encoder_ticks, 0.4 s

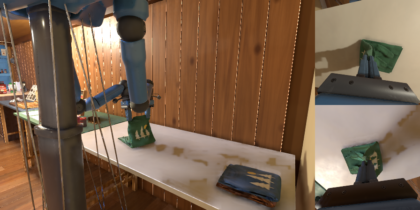R joints -20 18 93 2 -109 -130, 516 -51 186, 2 4 -100, -49 -87 -5, 4. L joints -26 3 112 11 -113 1, 395 20 186, -4 -17 -98, 48 86 -17, 6. Torso joints 798. Base. Camera -557 -627 482, 89 41 -17, 42 -91 0
1822,2254,3108,2071,808,568,4,1755,2085,3326,2173,761,2065,6,798,0,0,2048

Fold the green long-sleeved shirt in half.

1823,2252,3104,2072,812,568,2,1755,2083,3321,2173,768,2063,7,802,0,0,2048
